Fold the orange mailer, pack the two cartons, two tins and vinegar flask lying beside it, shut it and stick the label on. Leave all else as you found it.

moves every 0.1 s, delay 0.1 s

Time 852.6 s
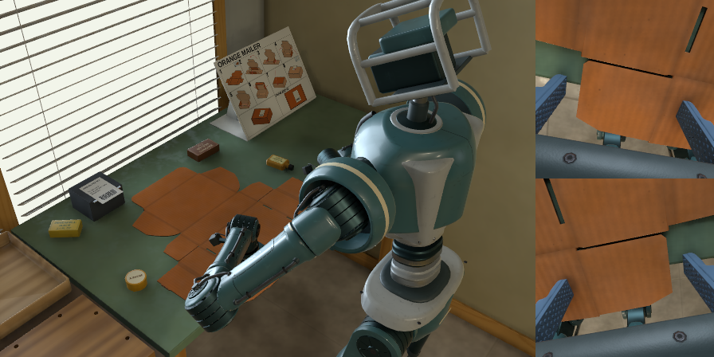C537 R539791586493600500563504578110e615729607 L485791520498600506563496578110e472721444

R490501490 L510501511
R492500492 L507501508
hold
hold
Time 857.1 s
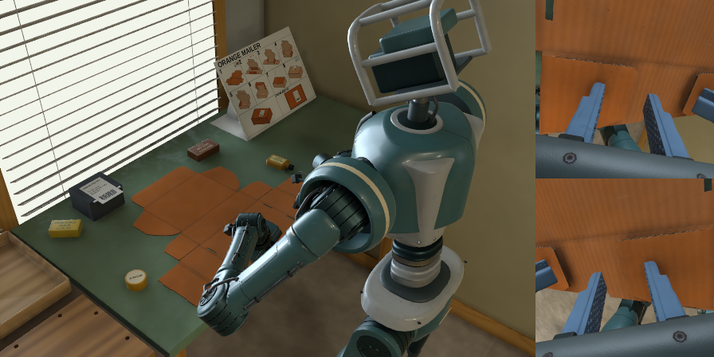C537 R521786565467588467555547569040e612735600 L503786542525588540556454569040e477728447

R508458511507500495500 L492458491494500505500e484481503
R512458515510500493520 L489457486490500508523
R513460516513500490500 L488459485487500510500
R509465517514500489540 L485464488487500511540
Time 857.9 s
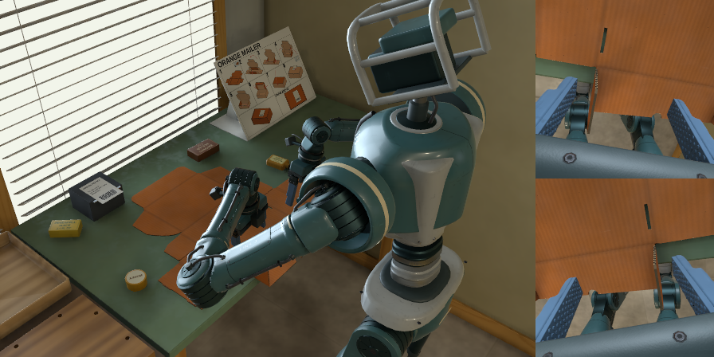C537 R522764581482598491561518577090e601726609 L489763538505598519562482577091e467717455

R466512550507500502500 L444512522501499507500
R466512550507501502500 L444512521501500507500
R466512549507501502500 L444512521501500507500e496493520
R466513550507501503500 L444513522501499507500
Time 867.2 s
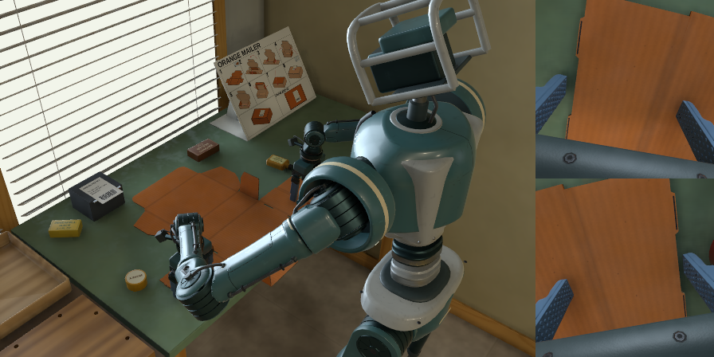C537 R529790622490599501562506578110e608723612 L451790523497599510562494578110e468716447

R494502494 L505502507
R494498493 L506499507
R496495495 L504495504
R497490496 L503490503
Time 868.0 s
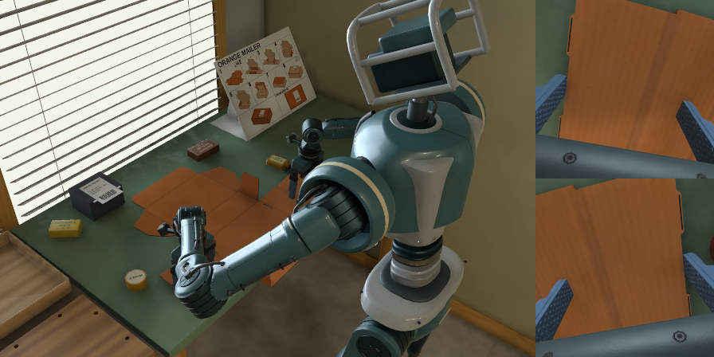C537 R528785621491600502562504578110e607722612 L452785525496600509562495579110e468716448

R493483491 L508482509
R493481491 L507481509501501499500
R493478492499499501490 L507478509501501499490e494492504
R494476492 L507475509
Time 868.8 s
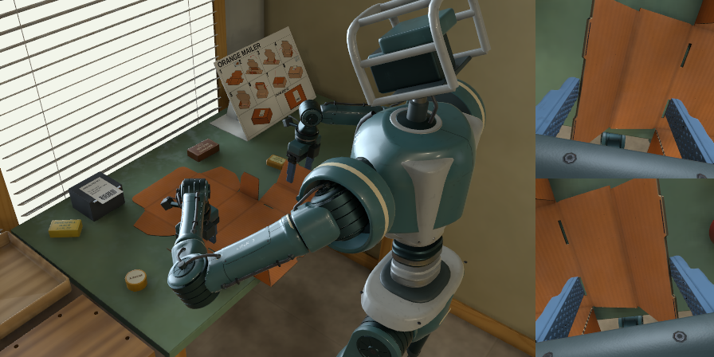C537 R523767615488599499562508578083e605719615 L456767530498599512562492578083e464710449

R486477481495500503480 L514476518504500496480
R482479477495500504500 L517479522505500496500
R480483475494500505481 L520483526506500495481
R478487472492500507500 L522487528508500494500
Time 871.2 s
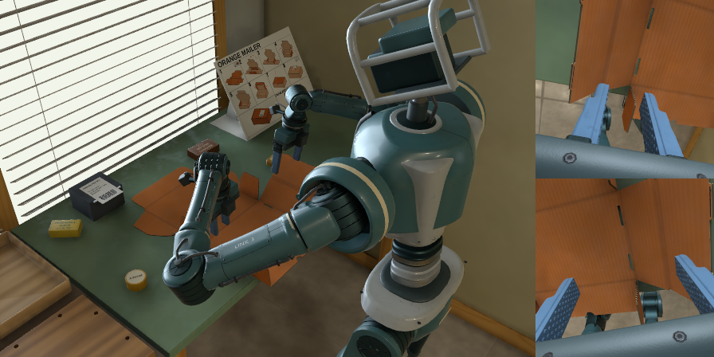C537 R511751600487599497562511578101e591716615 L472748530501599516562487578028e463706448

R474530464504500496500 L539517487499500503500e505508497
R475531466505500497500 L536521487498500504500
R476534467504500497500 L535523487498500505500
R480540473503500497500 L535525486498500505500
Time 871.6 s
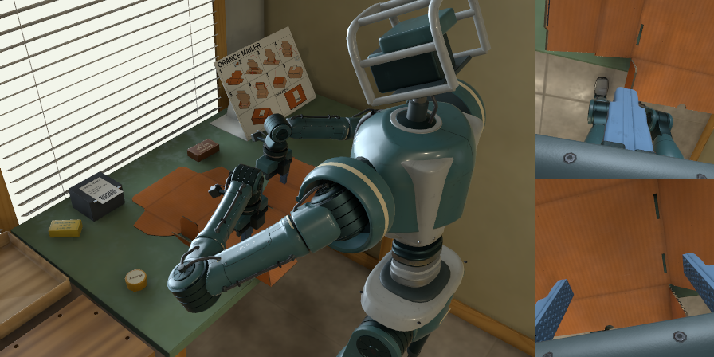C537 R502762587492600502562503578110e577721607 L486754525497599514562491578000e465710447

R486545480502500498500 L534525486498500505500
R492550489 L534525486498500505500
R497550495501500500500 L532523487498500505500
R500536499 L520515491
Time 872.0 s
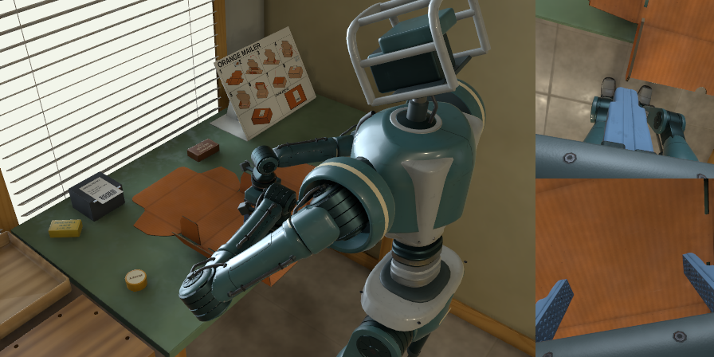C537 R495784578496600506562498578110e569727597 L503766518488599511562499578000e469718448

R500518500
R500508501 L501501500
R500507501
R501507501
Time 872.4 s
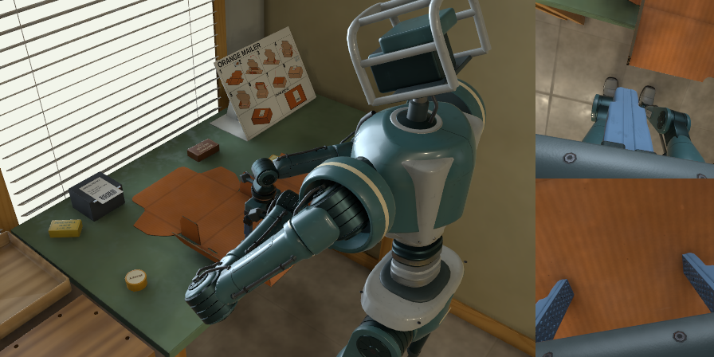C537 R495791578496600506562498578110e569730594 L506768517486598511562500578000e472722449

R501507501 L499500500
hold
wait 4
L498500500
hold
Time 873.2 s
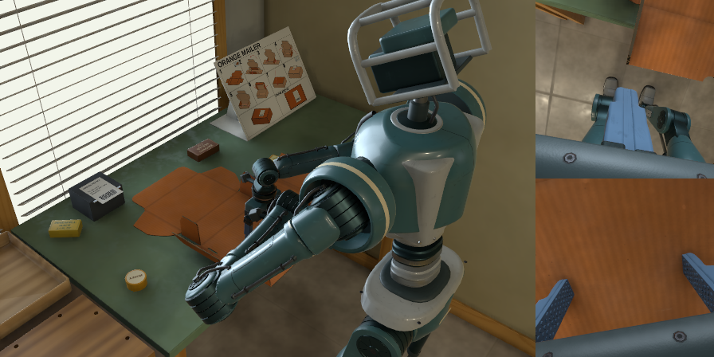C537 R495791578495600505562499579109e570730594 L506768517487599511562500578000e472722449

hold
L499501501
hold
R501508501 L499506501
R501509501 L497515501
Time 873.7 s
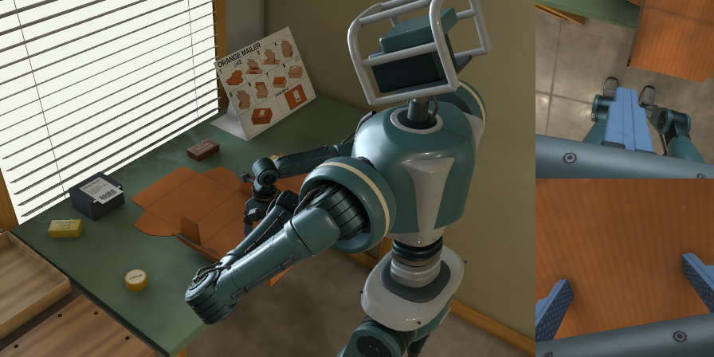C537 R495791578495600505562499579109e570730594 L506769517486598511562500578000e472722449

R501512501 L495525501
R501514501 L495530502e504504496
L494524504e502503499
R501515501 L491511506e499500502
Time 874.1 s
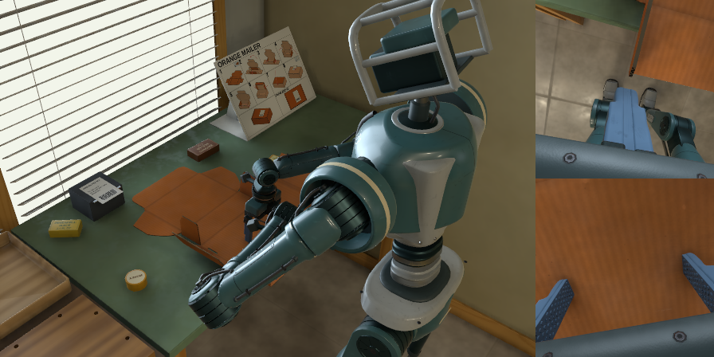C537 R495791578495600505562500579109e570730594 L505779518486599510562500578000e473723447

L490498508
L490490508
L488486510
L484484512
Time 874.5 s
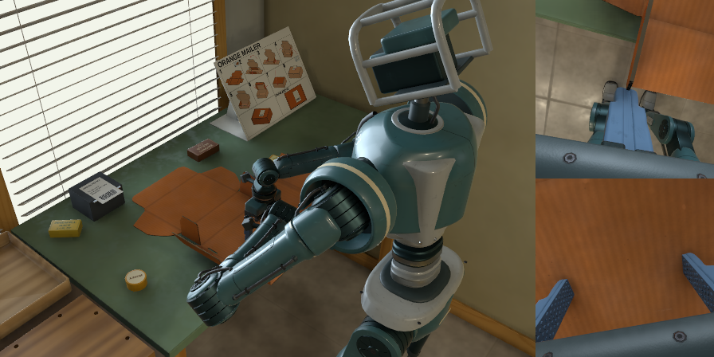C537 R495791578495600505562500579109e570730594 L502778520487599510562500578000e472723449

L480484515
L476485518
R504515501501499498500 L473488521
L470492523
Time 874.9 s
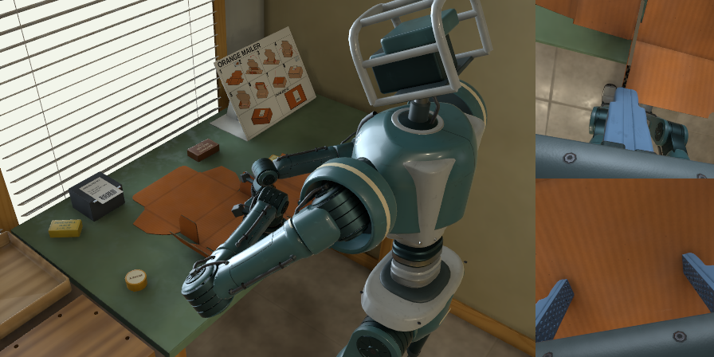C537 R494791578494600505563500578109e569730593 L495771526487599510563500578000e470720452

L469498523500499500500
L470505523498499498500
L472511521497500496500e497496516
L474516519496500495500e498497517
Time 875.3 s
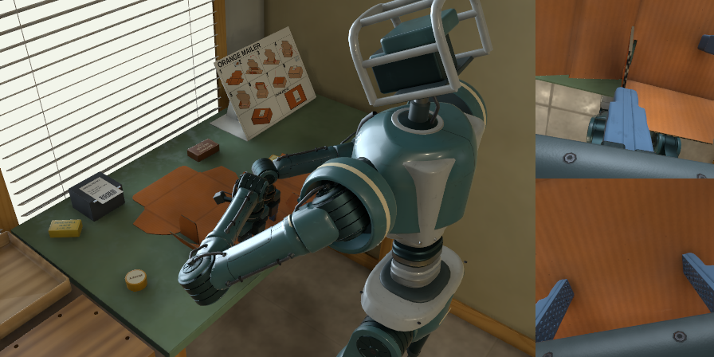C537 R494791578494600505563500578109e569730593 L483769535488599509562500579000e467717457

L481515513496500496500
L491512506
L505502494500500500500
L520489482502500503500
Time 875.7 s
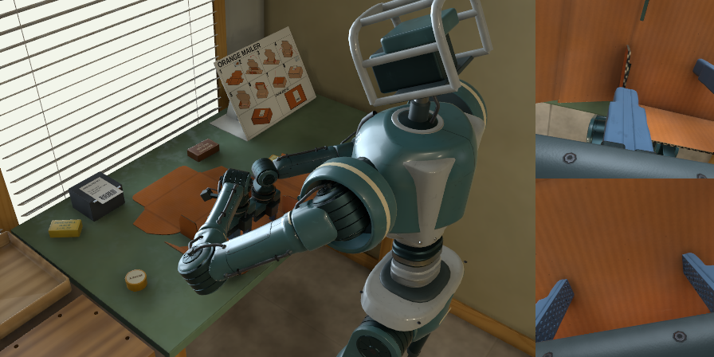C537 R494791578494600505563500578109e569730593 L477771540493600506562500578000e467716463

L526476477503500505500
L522467482504500505500
L502472498
L477484518501500501500
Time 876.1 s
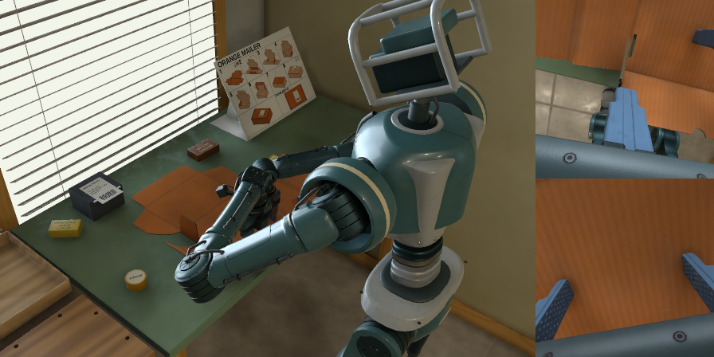C537 R494791578494600505563500578109e569730593 L487761532487599511562500578000e466715457

L459495532
L453499537e495490524
L453501537e496490527
L453502537e498491529
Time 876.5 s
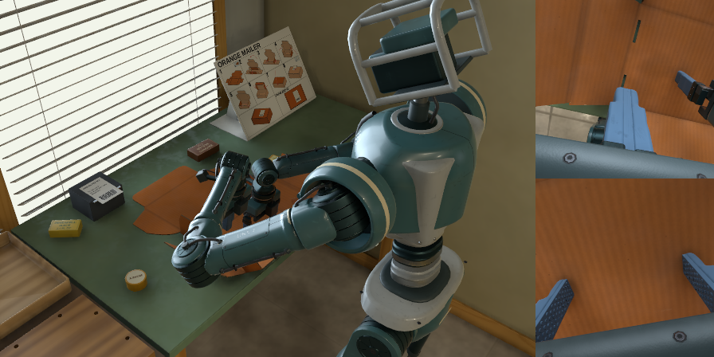C537 R494791578494600505563500578109e569730593 L470758545486598511562500578000e464712464

L453504537
L453507537
L454509537
L453509537
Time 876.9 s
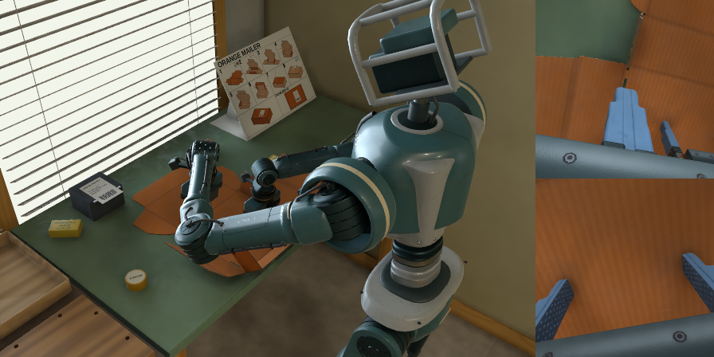C537 R494791578494600505563500578109e569730593 L451760560487599511562500578000e464708477

L458511533
L465516527
L472520522
L481531515
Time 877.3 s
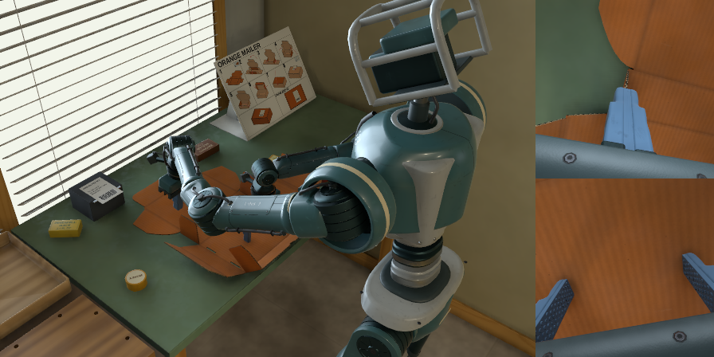C537 R494791578494600505563500578109e569730593 L435765572487599511562500578000e469705495

L493546506
L502542498
L506522495
L508501494
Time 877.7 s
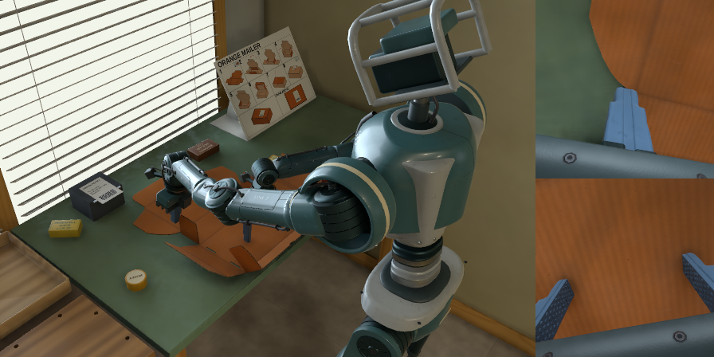C537 R494791578494600505563500578109e569730593 L433780574486598511562500578000e477707506

L510493492e486503477
L512490490499500499500
L514488489
L516488487
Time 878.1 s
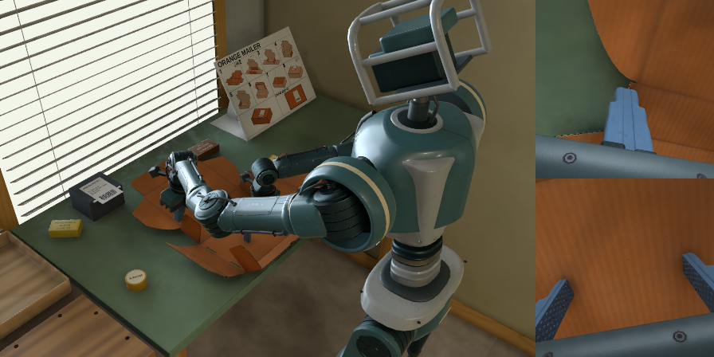C537 R494791578494600505563500578109e569730593 L437775571485598512562500578000e473708497

L519488485500500500500
L522490483501500501500
L524493482501500502500
L525497481501500502500
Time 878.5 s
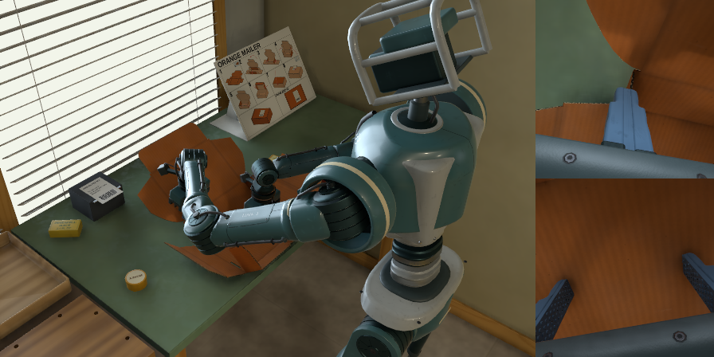C537 R494791578494600505562500578109e569730593 L444769565483598514562500579000e468710486

L524500481502500502500
L523504482502500502500
L522508482502500503500e498505477
L521511484501501502500
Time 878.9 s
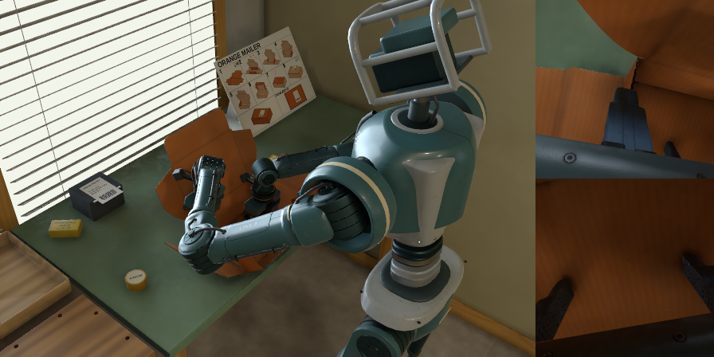C537 R494791578494600505562500578109e569730593 L453768559479596517562500579000e466713474

L518514485501501501500
L513513490
L506511495500500500500
L501508499
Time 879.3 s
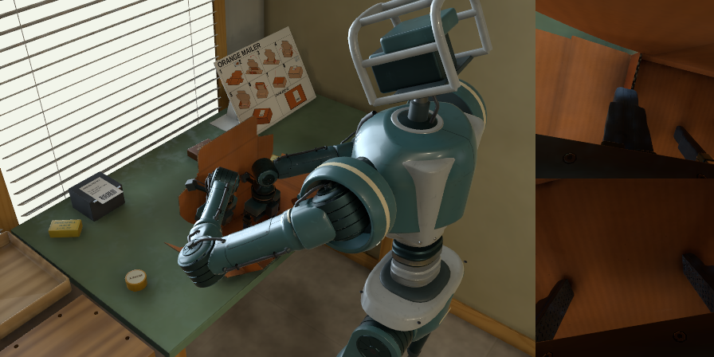C537 R494791578494600505562500578109e569730593 L460772553475595520562500578000e466715467

hold
hold
R507491501501497498460
R511469501501492498460e505490517
R514454505501481499460
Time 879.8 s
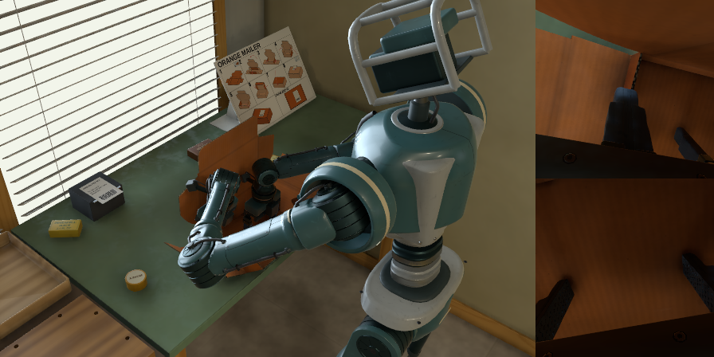C537 R496790577496600505561499579105e570730594 L460772553475595520562499578000e467715467

R520455508501470498460
R522462510501465497462
R522466511501464497500
R521470512501463497500
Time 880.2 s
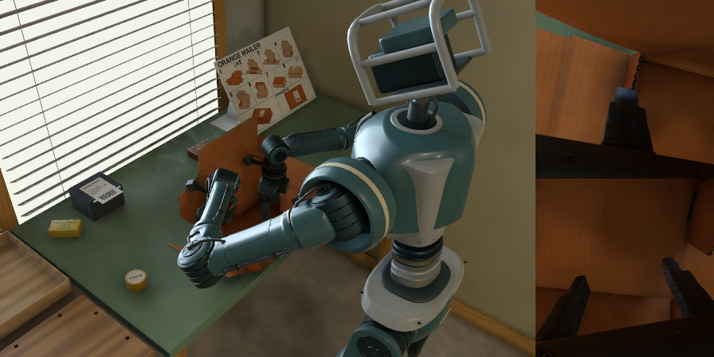C537 R502772580495600505529497596069e575722605 L460772553475595520562499578000e466716467

R520475513501463497500
R517484515500464497500
R514492517499464497500
R511499519499464497500
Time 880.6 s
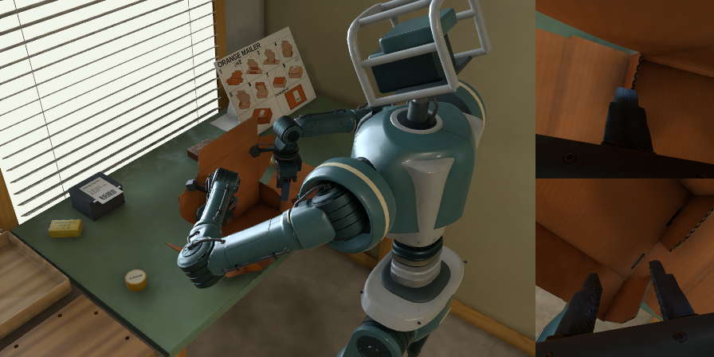C537 R511761585496600503477496597049e581715613 L460772553475595520562499578000e466715467

R509505520500465497500
R508516519500468497500
R506523516499472497500
R503522510499483498500
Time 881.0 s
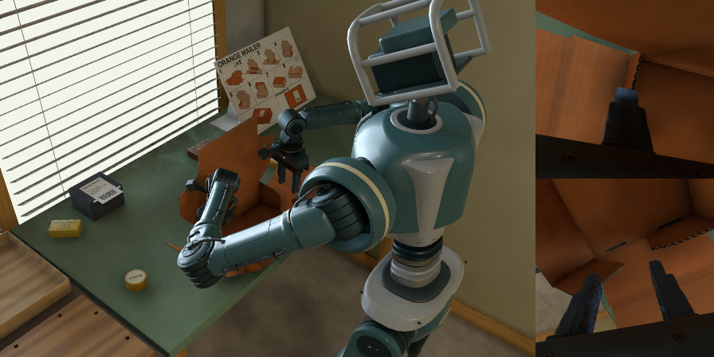C537 R515763593499600501433498574049e586711617 L460772553475595520562499578000e466715467

R499515505
R496508503
R495505503
R495505504
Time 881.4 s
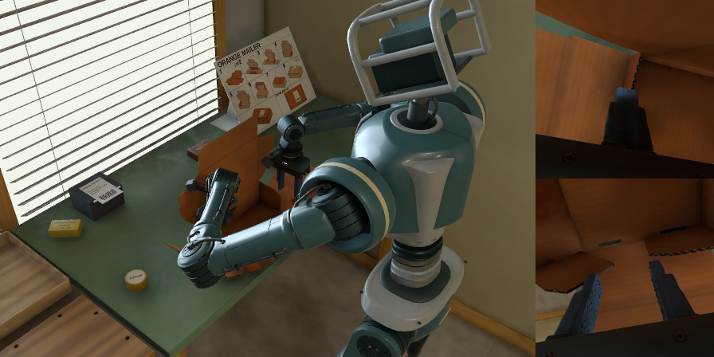C537 R515770596500600500422500563048e587711617 L460772553475595520562499578000e466715467

R495505503
R495505503
R496506503
R496506503
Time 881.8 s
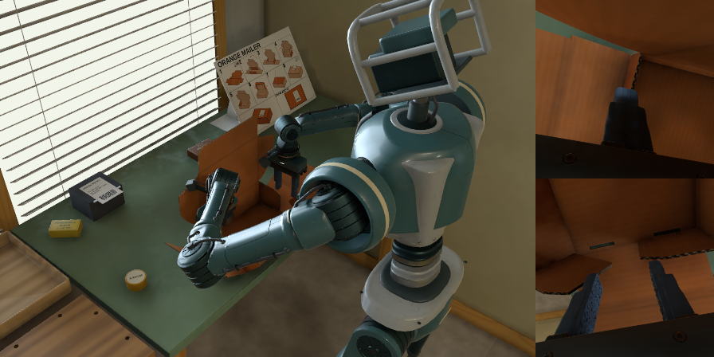C537 R513770597500600500422501563048e585712616 L460772553475595520562499578000e466715467

R496506503
R496507502
R496507502501500500493
R498508501
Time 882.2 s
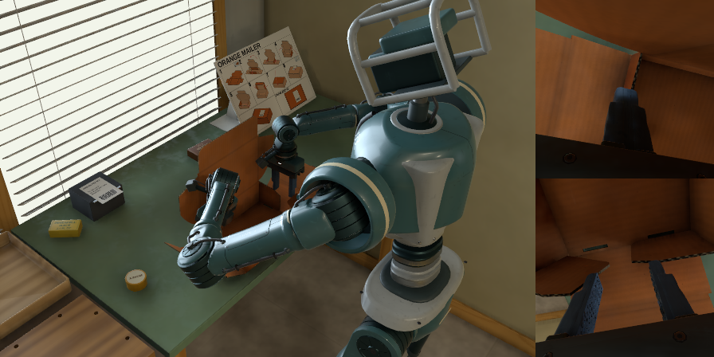C537 R511772599500600500422500563048e584712616 L460772553475595520562499578000e466715467

R499507500
R500505500
hold
hold
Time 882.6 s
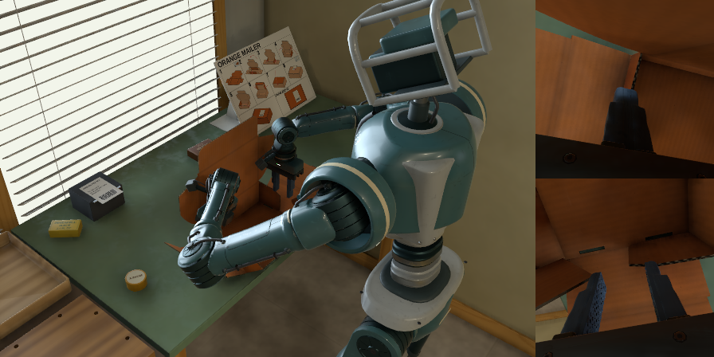C537 R511773599500600501422499563041e584712615 L460772553475595520562499578000e466715467

R502490498499500499508
R505476496
R509468492500501500500e506486509
R516472487
